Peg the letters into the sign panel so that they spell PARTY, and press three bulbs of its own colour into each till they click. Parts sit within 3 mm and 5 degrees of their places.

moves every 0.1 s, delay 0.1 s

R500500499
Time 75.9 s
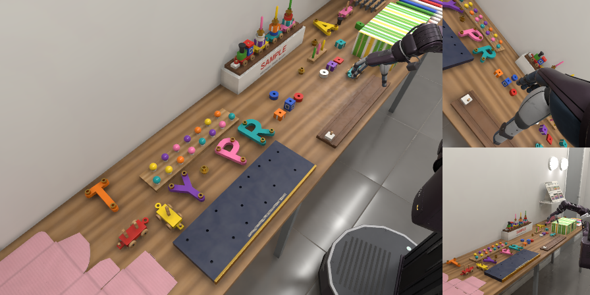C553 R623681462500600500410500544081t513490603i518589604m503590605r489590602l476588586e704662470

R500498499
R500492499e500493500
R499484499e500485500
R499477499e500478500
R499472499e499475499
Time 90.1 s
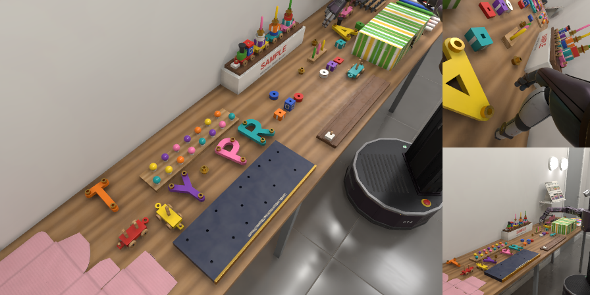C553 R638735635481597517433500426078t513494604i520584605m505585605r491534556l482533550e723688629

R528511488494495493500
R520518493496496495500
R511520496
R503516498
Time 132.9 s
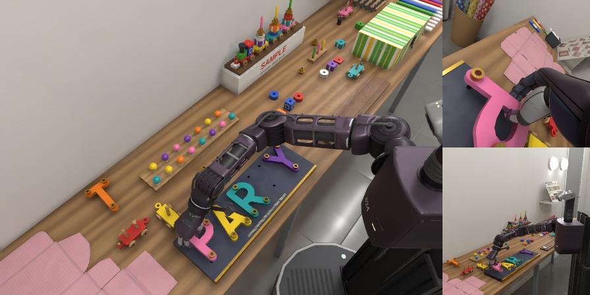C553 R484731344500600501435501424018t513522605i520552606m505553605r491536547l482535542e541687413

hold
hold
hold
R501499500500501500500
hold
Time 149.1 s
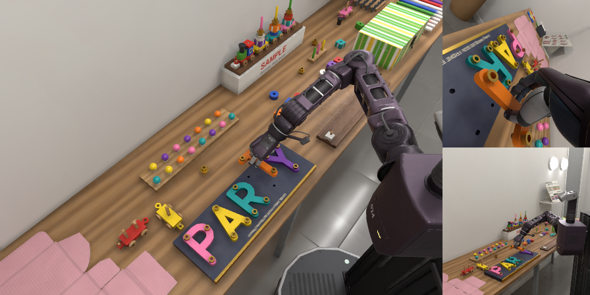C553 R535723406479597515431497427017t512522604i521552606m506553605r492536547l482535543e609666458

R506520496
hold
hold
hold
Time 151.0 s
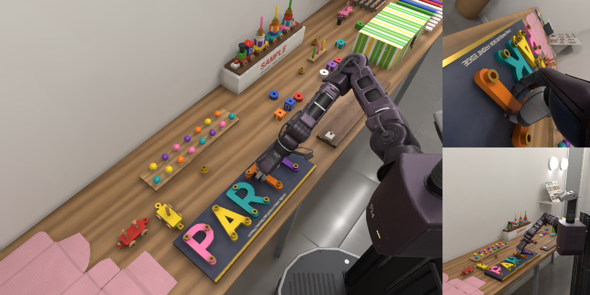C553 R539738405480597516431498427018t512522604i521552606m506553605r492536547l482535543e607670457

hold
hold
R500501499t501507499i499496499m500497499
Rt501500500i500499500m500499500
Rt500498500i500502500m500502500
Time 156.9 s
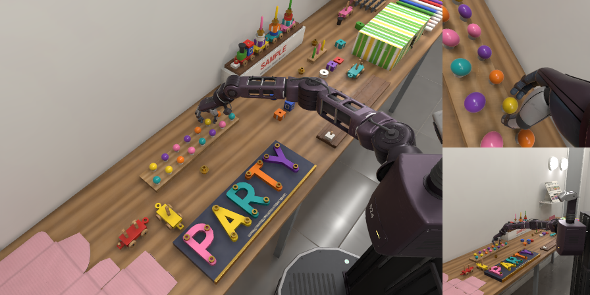C553 R489738467500600500402500518036t512514605i520562606m505562605r492534555l482533550e575683446

R501499498t500505500i500494500m500495500
Rt500505500i500494500m500495500
Rt500505500i500494500m500495500
Rt500501499i500499499m500495500
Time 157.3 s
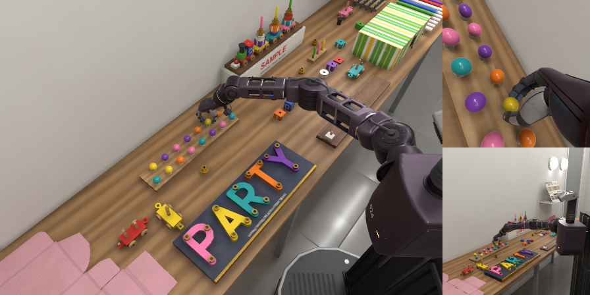C553 R489738467500600500402500518023t512520605i520554606m505555605r492534555l482533550e575683446

R501492499t500504499i500497499m500499500
R501479499t501511497i499494498m500498498r500500499l500500499
R501464497t501516496i499492498m500496497r500500497l500500498
R503453492500499500500m500494498
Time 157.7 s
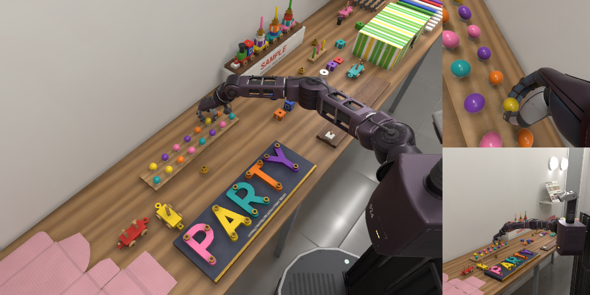C553 R489736467500600500402500518021t512520604i520553606m505553605r492534555l482533550e576682446

R506453481500495500500t502514497i498492498m500494498r500500498l501500498
R512460466500490500500t503514497r500500498l501500498
R516473453500486500500t503515496i498491497m499493497r500500498
R519485443500484500500r500500498l500500498
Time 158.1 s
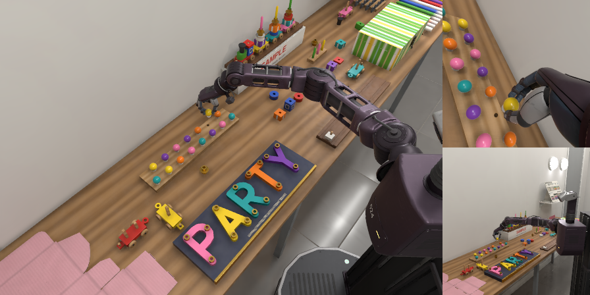C553 R491720461500600500401500512019t512521604i520552606m505554605r492534552l483533547e580676450

R520495439500483499500r500500498l500500498e516493507
R520499437499482499500r500500498
R520499436499482499500
R521499436499481500500
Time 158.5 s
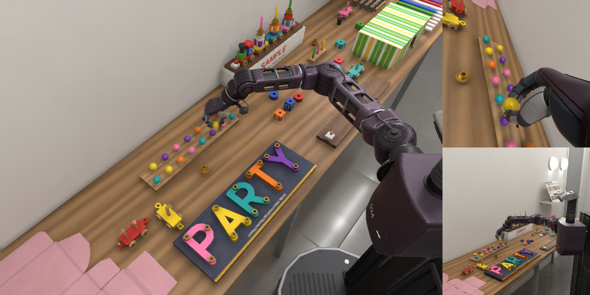C553 R498716440500600501400500491019t512521604i520552606m504553605r492533549l482533545e587673453

R521499436499481500500r499501499l500501499
R521500436499481500500
R521500435499482499500
R520500435499482499500
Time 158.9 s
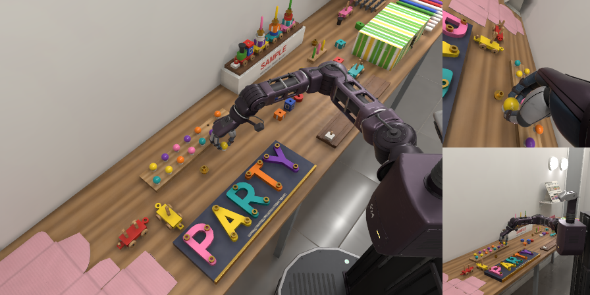C553 R506715416500600501405500468019t512521604i520552606m504553605r492534548l482534544e588674453

R520499435500482499500r500501499l500501499
R520499436500482500500e480506491
R521499437500482500500e477505489
R521499437499481500500
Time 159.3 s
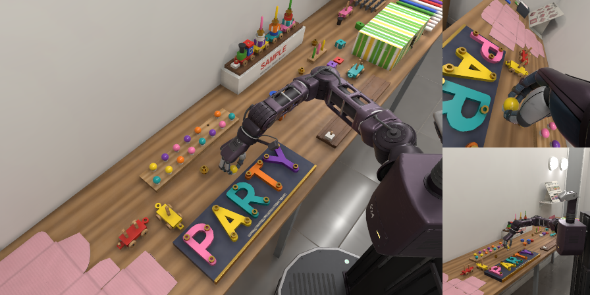C553 R514715393500600501415500447019t512521604i520552606m504553605r491535548l482535543e582676450

R520503439499482499500
R519510442499483499500
R515519453500487499500
R509525472500492500500
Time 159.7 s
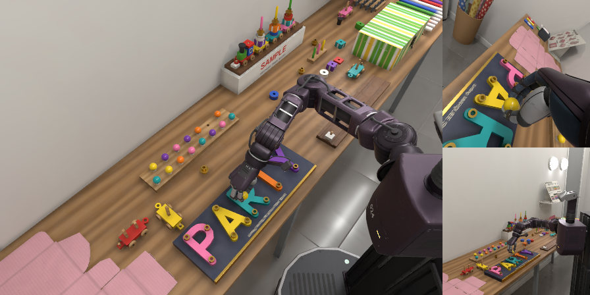C553 R521716370500600500430500429019t512521604i520552606m504553605r492535547l482535543e571680444

R505522487
hold
hold
R500500499
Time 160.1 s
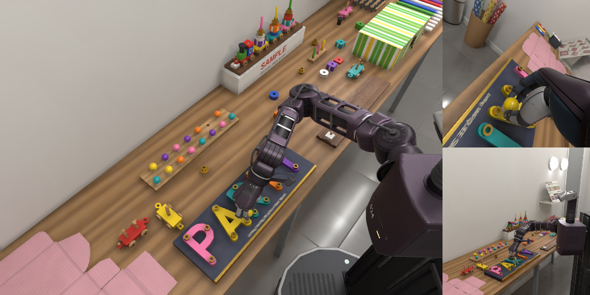C553 R524724363500600500435501424019t512521604i520552606m504553605r492535547l482535543e568685440

hold
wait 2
R501506499
R501511498
R501514498
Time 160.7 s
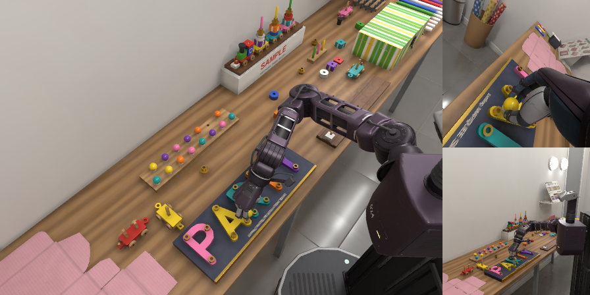C553 R524725363500600500435500424019t512521604i520552606m504553605r492535547l482535543e568685440

R501511499
R501506499
hold
hold
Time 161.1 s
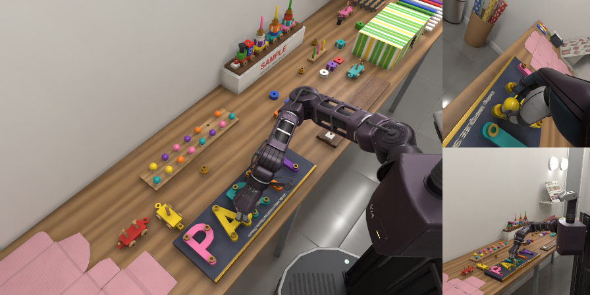C553 R524729363500600500435500424019t512521604i520552606m504553605r492535547l482535543e569687440

hold
R501502499
R501504499
R500506499
R500506499
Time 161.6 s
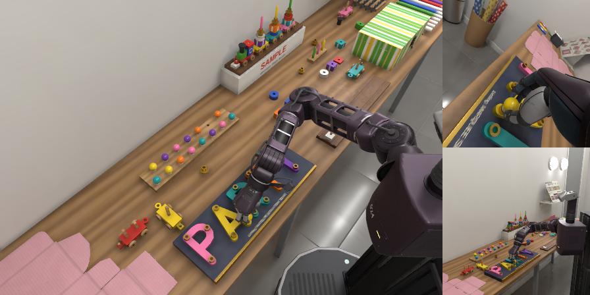C553 R524730363500600500435500424019t512521604i520552606m504553605r492535547l482535543e569688440

hold
R501504499
hold
R501503499
R501500499
R501497499
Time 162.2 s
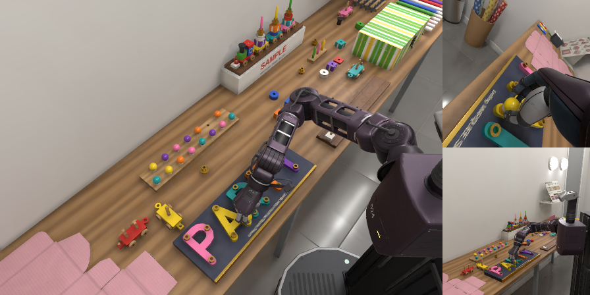C553 R524731363500600500435500424019t512521604i520552605m504553604r492535547l482535543e569688440

R501496499
hold
hold
hold
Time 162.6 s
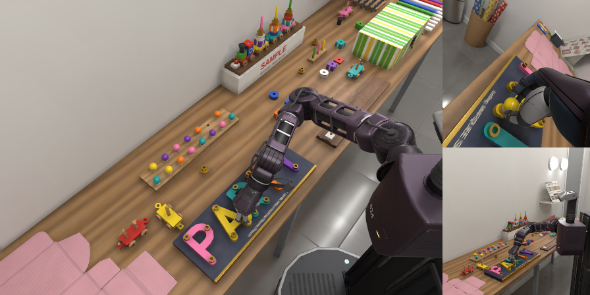C553 R524730363500600500435500424019t512521604i520552605m504553605r492535547l482535543e569688440

R501500500t501512497i499493498m501496498r500501500
R501501500t500504499i500498499m500499499
R501502499t500499500i500501500m500501500r500499500
R500499499t500497500i500503500m499503500r500499500
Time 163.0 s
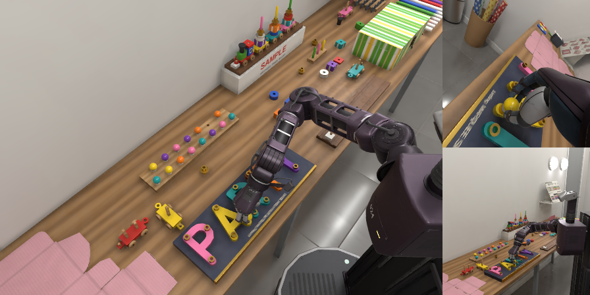C553 R524730363500600500435500424020t512520604i520553606m505554605r492536547l482535543e569688440

R499487500t500495500i500505500m500505500
R496475504t500484499i499519499m500517500r500499503l500499503
R484472517500504501500t500488500i500517500
R471476531499507501500r500501504l500498505
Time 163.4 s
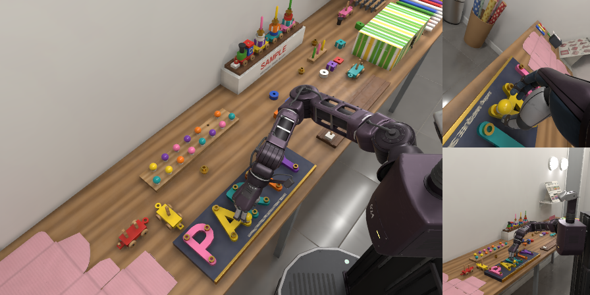C553 R523725364500600500435500424043t512510604i520565606m505565605r492534549l482534544e569686440

R461481542499510501500m501504500r500500505l500500503
R458483545499511501500l500500502e506485508
R458486545500513501500t501500500l501500501
R458488544500514500500r500500501
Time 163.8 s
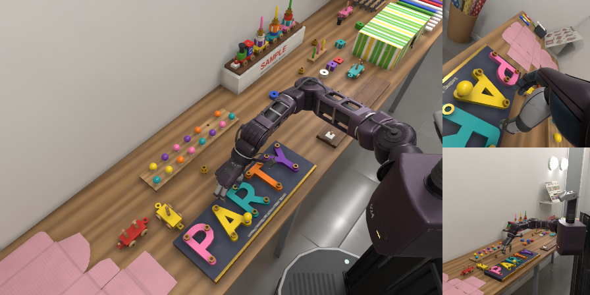C553 R510718377499600499427499432054t512506604i520572606m505572605r492534554l482534548e571681444

R457494544501516499500r500500501l500500501
R456498544502518498500l500500501
R455502544502520498500
R456503544502521498500
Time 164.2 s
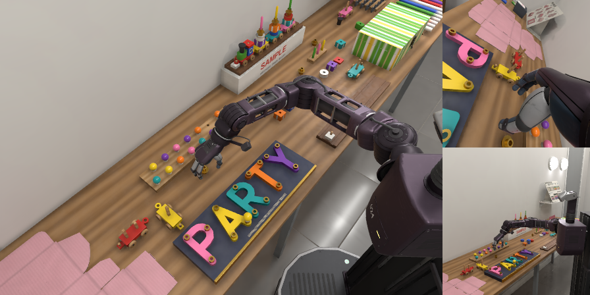C553 R492716396501600500413501451054t513506604i520572606m506572605r492534555l482533549e569678443

R456503545501521500500
R457504544501519501500
R459511541501518502500
R464519536501516503500
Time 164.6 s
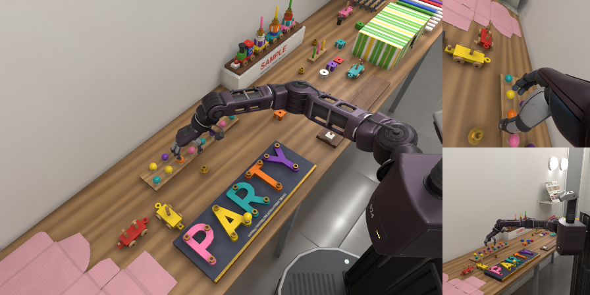C553 R475717413502600499403502474054t513506604i520572606m506572605r492534555l482533549e562678437

R476525524501511502500
R489526511
R497518502501502501500
hold
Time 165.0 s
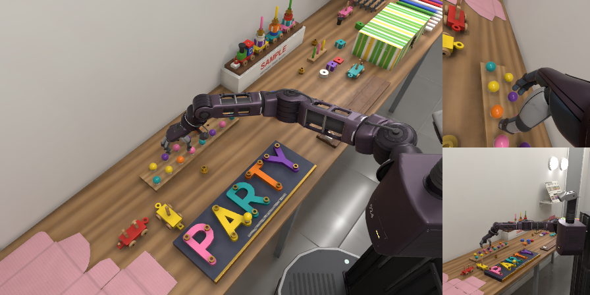C553 R466726421501600499401501487054t513506604i520572606m506572605r492534555l482533549e556681430

hold
R501499499
hold
R501504499t500506500i500496500m500495500
R501511499
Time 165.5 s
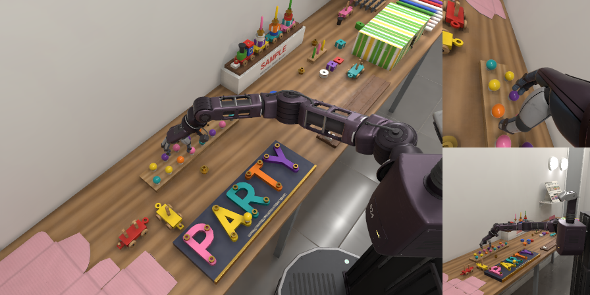C553 R466727421500600500401500487054t513506604i520572606m506572605r492534555l482533549e556682430

R501518499i500496500m500495500
R501521499t500504500i500495500m500495500e499506497
R501520498t500504500i500495500m500495500
R501517499t500504500i500495500m500495500
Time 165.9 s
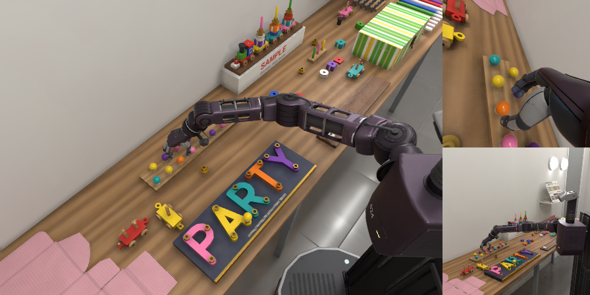C553 R466733422500600500401500487042t513512604i520567606m505566605r492534555l482533549e556684429

R501512499t500504500i500494500m500495500
R501506499t500504500i500494500m500495500
Rt500504500i500494500m500495500
Rt499504500i500494500m500495500
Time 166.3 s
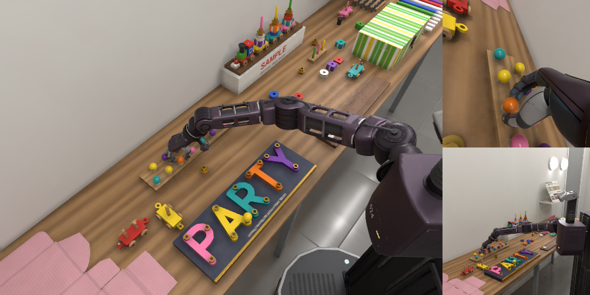C553 R466738421500600500401500487030t513517604i520560606m505559605r492534555l482533549e555686428

Rt499504500i500494500m500495500
Rt500504500i500494500m500495500
Rt500499500i500493500m500498500
R501497499t500504499i499497499
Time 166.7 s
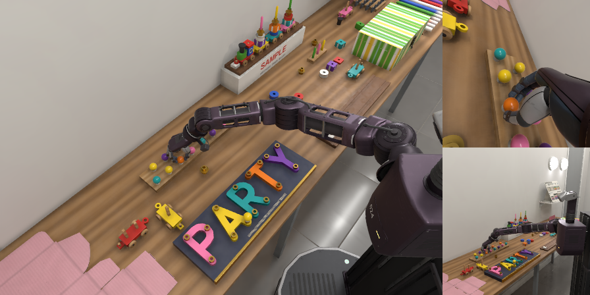C553 R466738421500600500401500487021t512520605i520553606m505554605r492534555l482533549e555686428

R502487499t501511497i499496498m500497498r500500498l500500499
R504474498500498500500t502514497m500496498l500500498
R516462495500492500500t502512497i499495498r500500497l501500498
R529456491501485499500t501511498i499494498m499495498l501501498
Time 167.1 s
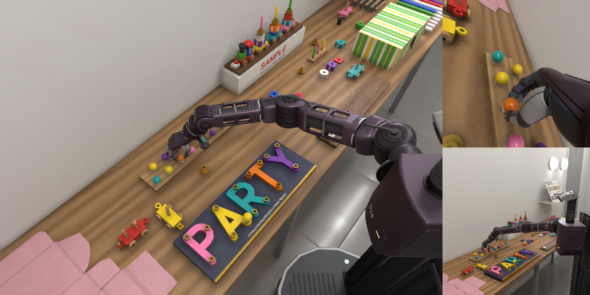C553 R467734421500600500401500487019t512521604i520552606m506554605r492534554l482533548e556684429

R540455489501481499500t501511497i499493498m499494498r500500498l501501498
R544459487500479498500t501513497i498492498r500500498l500500498
R546466486500478498500t501515496m500493497r500500498l500500498
R548473486500478499500i498492497r500500498l500500498
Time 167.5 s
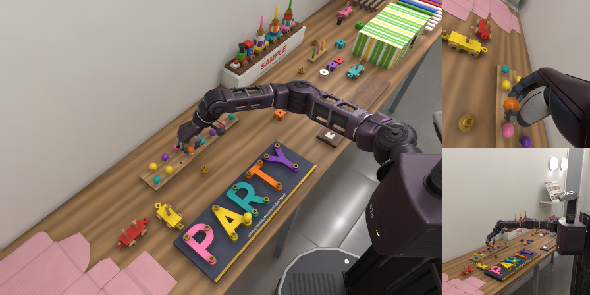C553 R479719418501600501406501466019t512522604i520552606m505553605r492534551l482534546e565679440

R551484486499478499500t502515496m500493498r500500498
R554495486499478499500r500501498l500501498e536493521
R557506485499478500500e539493520
R557511484499478500500
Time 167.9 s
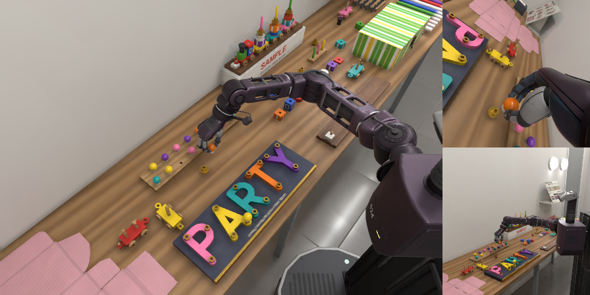C553 R498712413501600502419502441018t512522604i520552605m505553605r492534549l482534544e577676448

R558513483499478500500
R556510482499478500500r499501499
R554506480499478500500
R553503478499478499500
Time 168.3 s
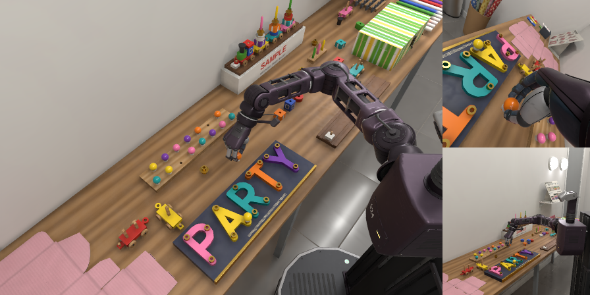C553 R519716408499600501439501421018t512522604i520552605m505553605r492535548l482535543e592673454

R552500477499478499500
R551499477499478499500
R549504477499479499500
R544511479500481499500
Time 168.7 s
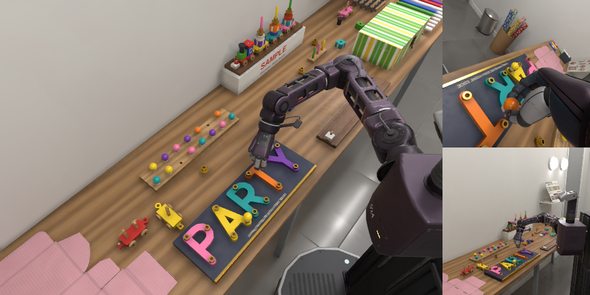C553 R538716400499600500463500407018t512522604i520552605m505553605r491535547l482535543e601669457

R531519485500486499500
R516522492
R505517496
R501508498500499499500
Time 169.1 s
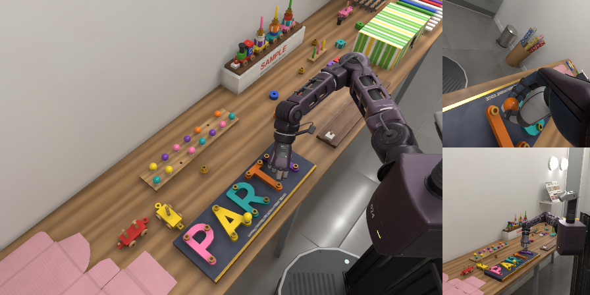C553 R551722395499600500481500402018t512522604i520552605m505553605r491535547l482535543e605668457

hold
hold
Rt500515496r500501499
hold
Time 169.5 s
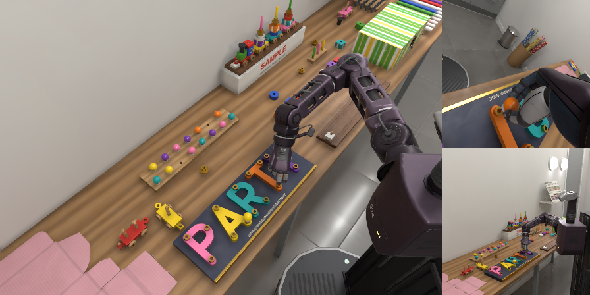C553 R551724395500600500482500402018t512522604i520552605m505553605r491535547l482535543e604669457

hold
R499500499
hold
hold
hold
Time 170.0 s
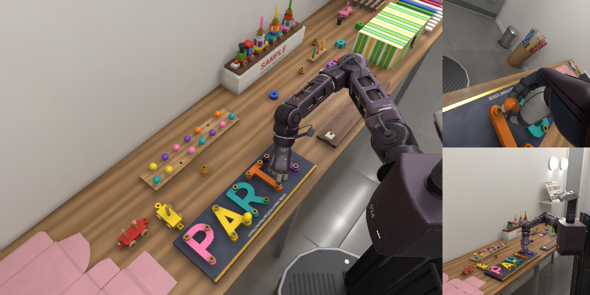C553 R551724395500600500482500402018t511522604i520552605m505553605r491536547l482535543e604669457

R501506499500500503500
R501511499500500505500
R502514499
R501511498500500502500
R500507498
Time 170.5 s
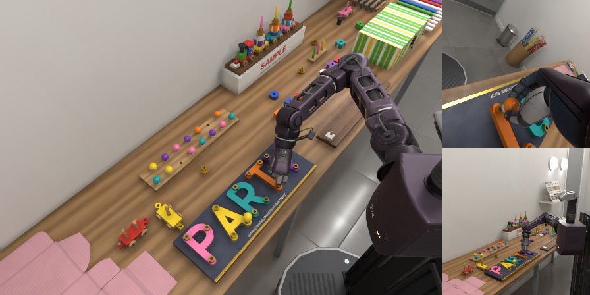C553 R551727395496600500482499402018t511522604i520552605m505553605r491536547l482535543e605669457

Rt503515496m500493497
hold
hold
R500502499
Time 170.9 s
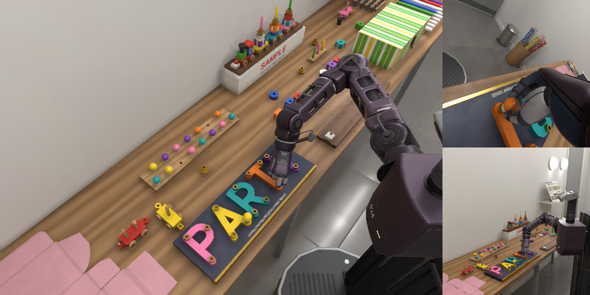C553 R551729395496600500482499402018t512522604i520552605m505553605r491536547l482535543e605669457

R500504499
R500506499
R500505499
R500505499
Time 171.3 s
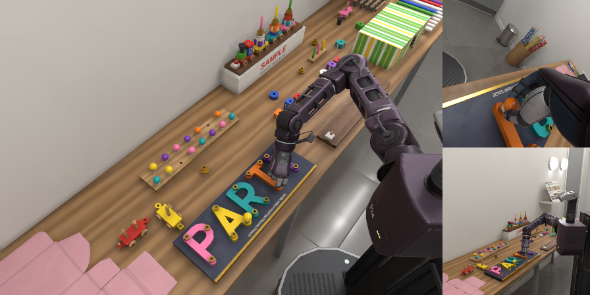C553 R551730395496600500482499402018t512522604i520552605m505553605r491536547l482535543e605670457

R500505499
R500504499
R500503499
R500500500
R500497500
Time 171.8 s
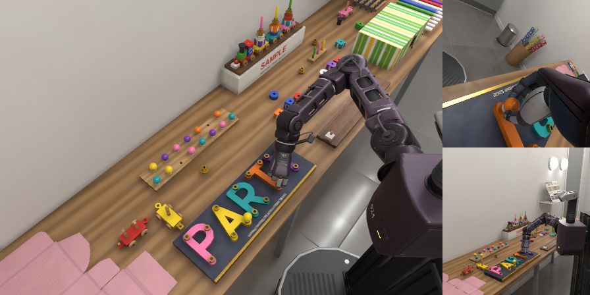C553 R551731394495600500482499402018t512521604i520551605m505552605r491536547l482535543e605670457

R500497499
R500497499
hold
hold
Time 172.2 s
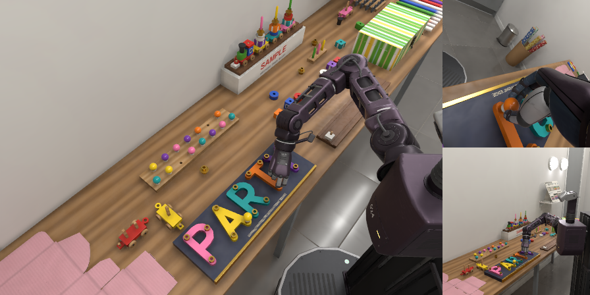C553 R551730395496600500482499402018t512521604i520552605m505552605r491536547l482535543e605670457

hold
R500501499t500512497i499495499m500495498
R500502499t500504499i500498499m500498499
Rt500499500i500501500m500501500
R500499499t500497500i500503500m500503500
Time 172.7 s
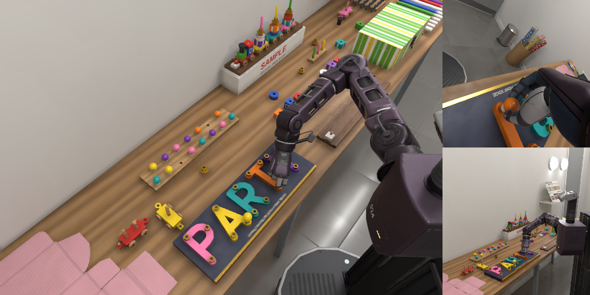C553 R551730395496600500482499402020t512521604i520552605m505553605r491536547l482535543e605670457

R500487499t500495500i500505500m500505500
R498476502500501500500t500484500i500519500m500518500r500499504l500499503
R490473516499507500500t500488500i500517500r500499503
R480478532498514500500r500498506l500498505
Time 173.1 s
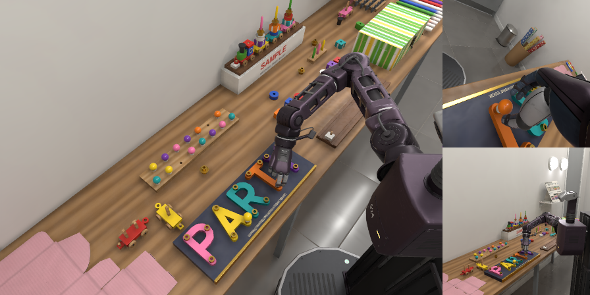C553 R551725395496600500481499402043t512510605i520565606m505565605r491535549l482534544e606668457

R472485546498519501500r500500503l500500503
R469491550498521501500r500500503l500500502
R468495551498522501500r500500502l501500501
R467496552498522501500l500500501
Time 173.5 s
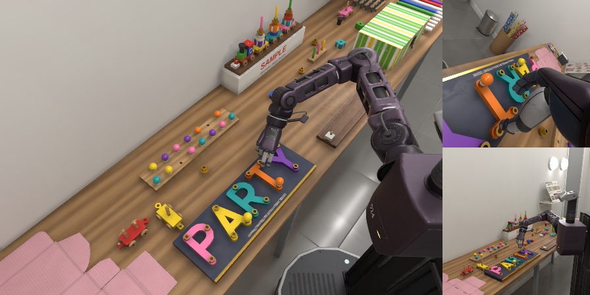C553 R540720412495600498458496409054t512506604i520572605m505572605r491535553l482534548e610664458

R466497552498522501500l500500501
R466498551498522501500r500500501l500500501
R465500551499522501500
R464502550499522501500
